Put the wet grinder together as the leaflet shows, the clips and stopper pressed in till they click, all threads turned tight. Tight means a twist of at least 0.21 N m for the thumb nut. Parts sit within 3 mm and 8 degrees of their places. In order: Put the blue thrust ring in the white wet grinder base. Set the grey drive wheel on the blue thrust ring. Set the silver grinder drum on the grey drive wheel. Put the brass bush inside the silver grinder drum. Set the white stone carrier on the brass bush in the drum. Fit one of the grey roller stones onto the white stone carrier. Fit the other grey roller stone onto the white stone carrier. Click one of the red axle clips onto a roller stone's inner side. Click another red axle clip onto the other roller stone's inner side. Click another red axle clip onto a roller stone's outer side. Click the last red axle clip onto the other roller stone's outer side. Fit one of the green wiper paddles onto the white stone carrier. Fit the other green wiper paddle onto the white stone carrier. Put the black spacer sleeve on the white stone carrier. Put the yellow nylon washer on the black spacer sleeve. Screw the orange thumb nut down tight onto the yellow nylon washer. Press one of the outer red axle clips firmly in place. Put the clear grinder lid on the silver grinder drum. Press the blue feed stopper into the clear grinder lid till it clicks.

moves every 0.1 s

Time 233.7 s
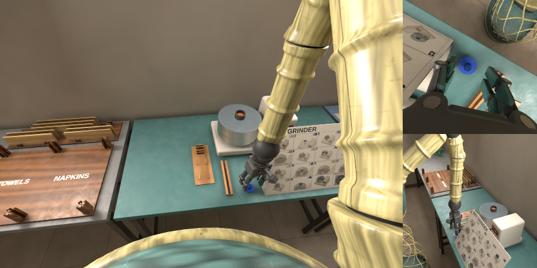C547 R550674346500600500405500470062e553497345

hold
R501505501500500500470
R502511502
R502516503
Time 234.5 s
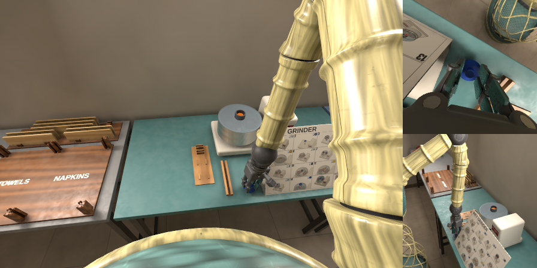C547 R551683347500600500405500470032e555506351

hold
hold
R499500500500500500477
hold
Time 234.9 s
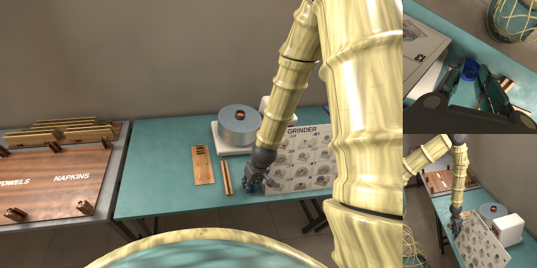C547 R551683348500600500405500470028e555506352

hold
hold
R500498500
R499492502
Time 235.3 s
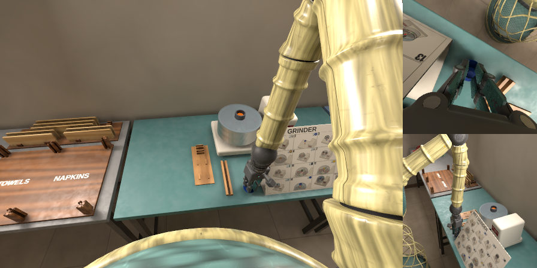C547 R551683348500600500405500470016e555506351

R498484506500499500493
R496471514500494500500
R494459523500489500500
R492450530500485499500
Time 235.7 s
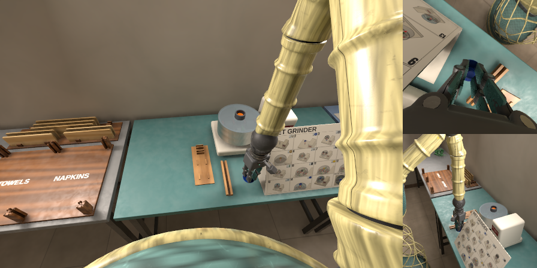C547 R549669355500600500409500459016e551495344

R492447533500483499500
R493448536500482500500
R494450541500482500500e502471470
R496455545500483500500e507480478
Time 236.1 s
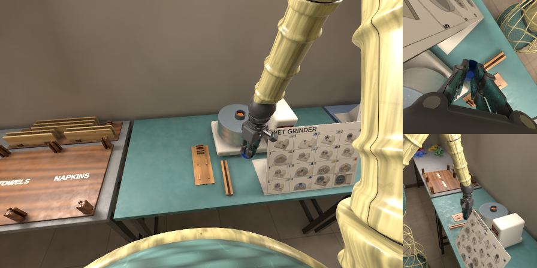C547 R546646372500600500423500437016e546479329

R497460550500483500500e509488487
R497467555500482501500e511497497
R497473559500482500500e513505506
R499480561501483500500
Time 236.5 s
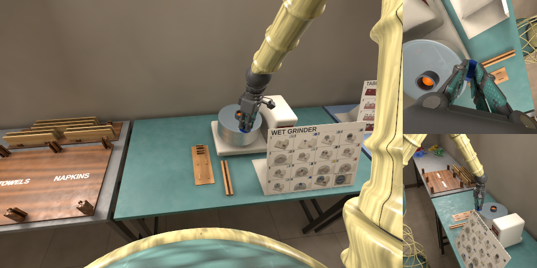C547 R545634392500600499439499420016e551477327

R500486562501483500500
R501493559501484500500
R500499553501487500500e513524524
R499505537501492501500e510521519
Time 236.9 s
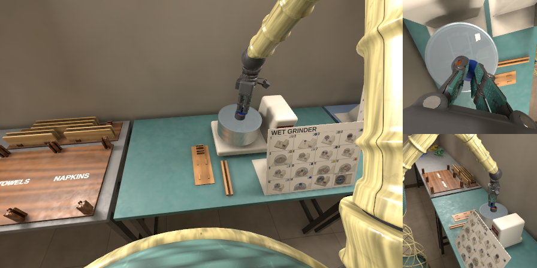C547 R545630419500600499461499408016e556486335

R500508521e503515513
R499506508501500500500e500508507
Re500502502
hold
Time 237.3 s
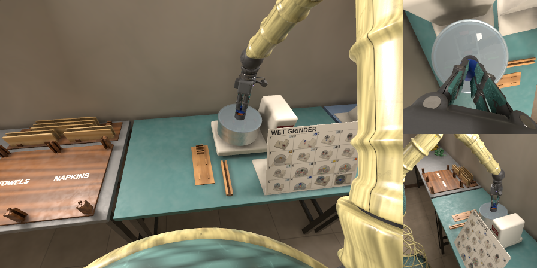C547 R545632423500600500462500408016e557490339

hold
hold
hold
hold
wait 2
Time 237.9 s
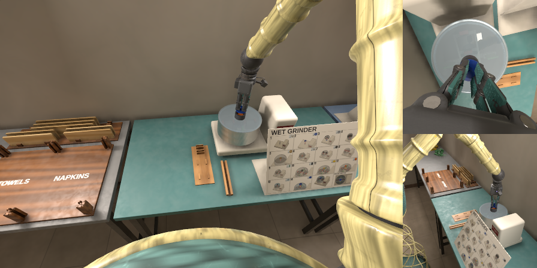C547 R545632423500600500462500408016e557490339

hold
R500501499
R500503499
R500504499
R500505500
